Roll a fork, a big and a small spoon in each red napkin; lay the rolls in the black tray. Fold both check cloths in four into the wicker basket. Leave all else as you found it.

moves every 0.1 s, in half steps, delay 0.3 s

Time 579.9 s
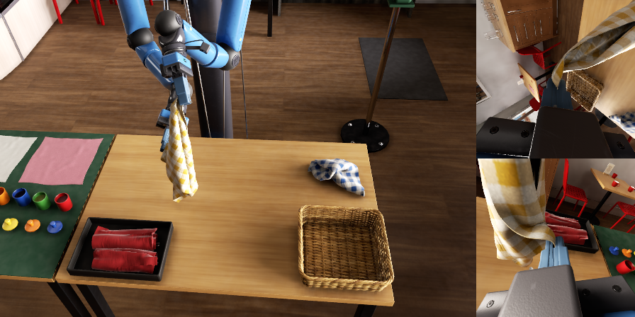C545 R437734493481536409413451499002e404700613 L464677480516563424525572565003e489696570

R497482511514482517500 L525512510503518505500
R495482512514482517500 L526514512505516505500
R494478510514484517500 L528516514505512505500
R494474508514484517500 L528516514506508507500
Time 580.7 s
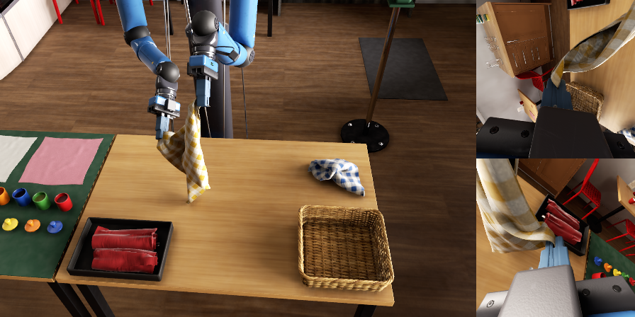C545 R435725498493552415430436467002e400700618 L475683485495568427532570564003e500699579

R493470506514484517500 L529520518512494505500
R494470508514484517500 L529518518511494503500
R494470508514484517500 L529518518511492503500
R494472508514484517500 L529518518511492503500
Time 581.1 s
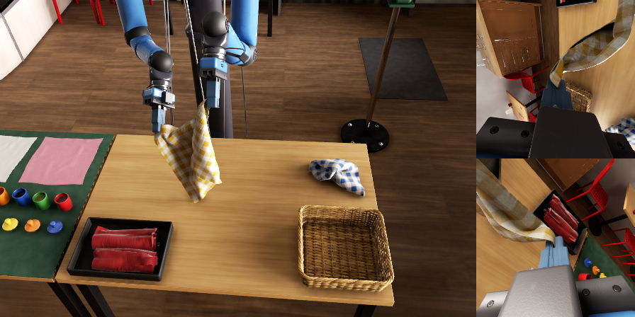C545 R433718500496561421446433450002e401700616 L482688489494575434527565571003e503700582

R493472506514484517500 L529518518511494503500
R491472506514484517500 L529518518512494505500
R492470508514484517500 L528518516512492505500
R494470508514484517500 L528518516511492503500
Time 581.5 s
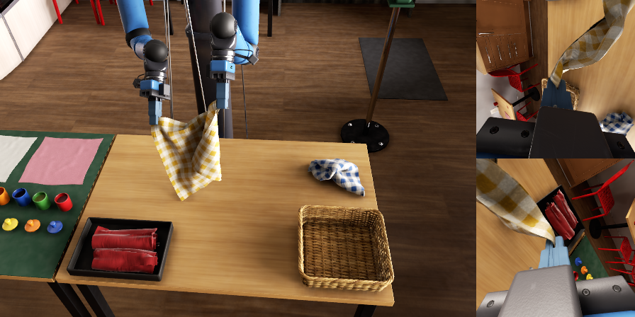C545 R432712502497570428461433437002e403700612 L489692493495580440521560577003e505700585

R491470506514484515500 L529518518511492503500
R492472508514484515500 L529518518512492505500
R493474506512486516500 L525516517509494504500
R493478506512488514500 L520514514509496502500
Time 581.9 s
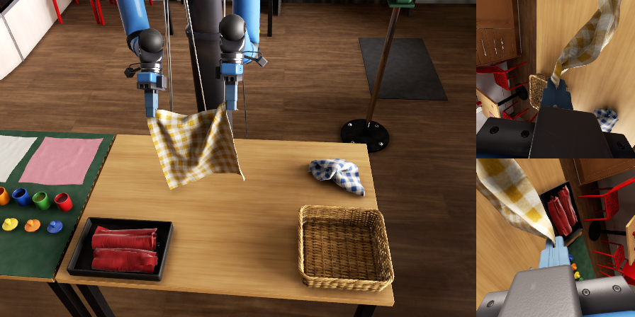C545 R430706503497576435476436427002e405700607 L494696496496584446515554583003e505700586

R495484505508492508500 L514510509507496502500
R499490502505494505500 L510506506
R498496500
R498498500
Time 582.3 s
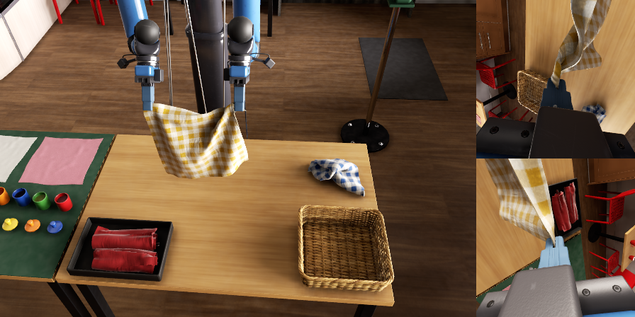C545 R429700505495582442491442419002e408699600 L500699499495588452510548587003e506700587

L500498500
hold
hold
hold
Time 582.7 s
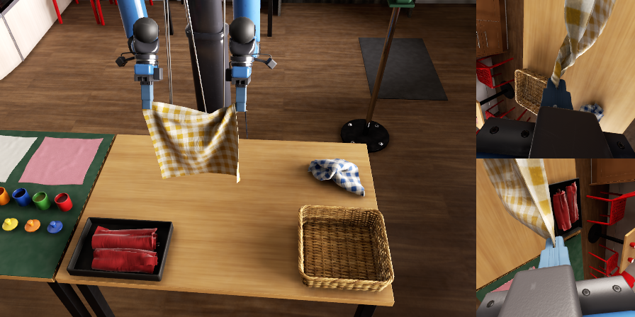C545 R428700505495582443493443418002e408698599 L501700499495588452509548587003e506700588

hold
hold
hold
hold
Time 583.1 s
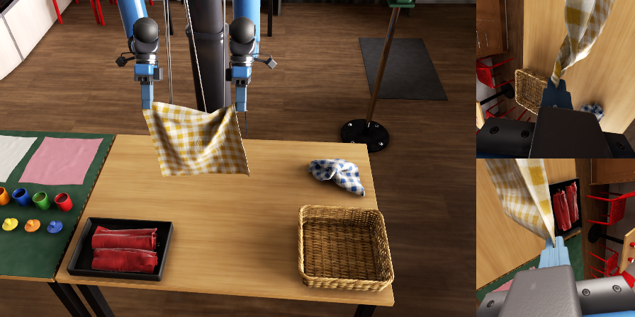C545 R428700505495582443493443418002e408698599 L501700499495588452509548587003e506700588

hold
hold
hold
hold
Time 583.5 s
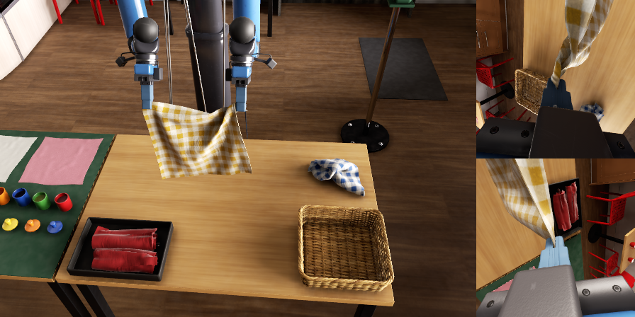C545 R428700505495582443493443418002e408698599 L501700499495588452509548587003e506700588

hold
hold
hold
hold
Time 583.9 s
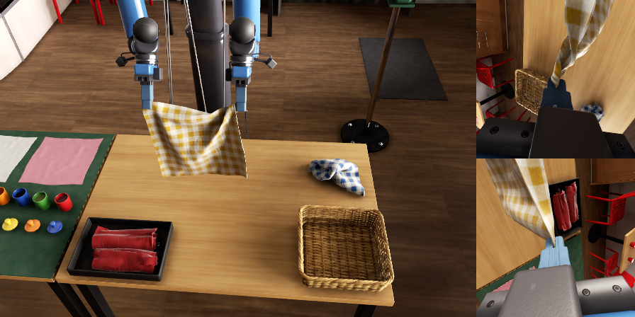C545 R428700505495582443493443418002e408698599 L501700499495588452509548587003e506700588

hold
hold
hold
hold
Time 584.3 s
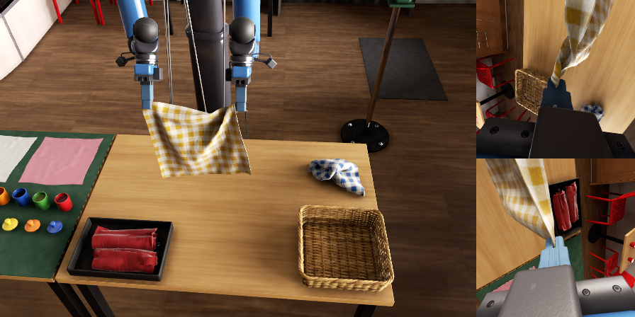C545 R428700505495582443493443418002e408698599 L501700499495588452509548587003e506700588

hold
hold
hold
hold
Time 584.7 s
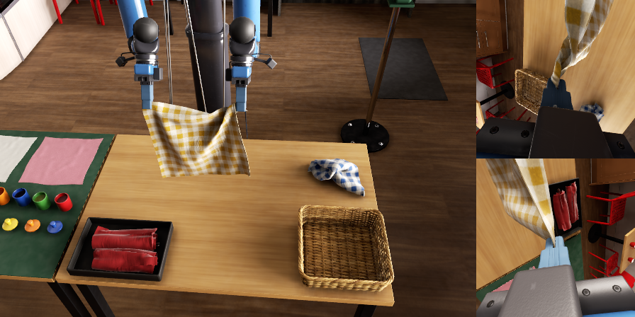C545 R428700505495582443493443418002e408698599 L501700499495588452509548587003e506700588

R493500489 L493500489501500498500
R484500477 L486500477500500492500
R475500463 L477500464499500486500
R466500453 L470502454498500484500
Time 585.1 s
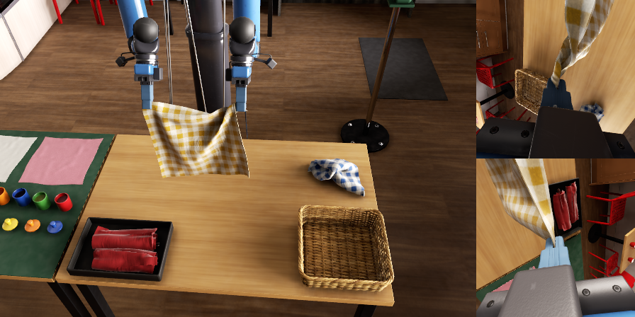C545 R428700504495582443493443418002e408698598 L500700498496588452510548587003e506700587

R463500447 L467502448498500482500
R463500449 L467500448498500482500
R466500451 L469500450500500482500
R467502457 L471502456500500482500
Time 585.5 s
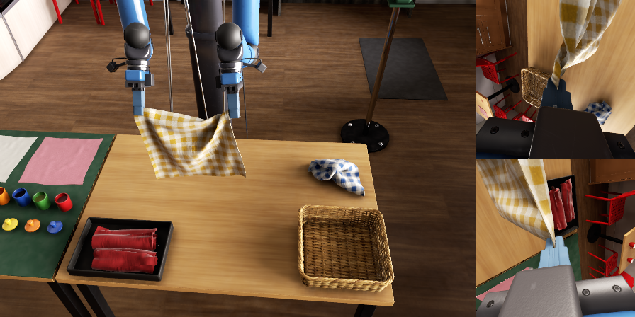C545 R421700494495582443493443418002e408697592 L494700489507587451515548587003e503699578

R471516480502500501500 L474514477498500484500
R475530506504500501500 L478528503497500488500
R485540530504500499500 L486538528
R492540545504500499500 L494540543
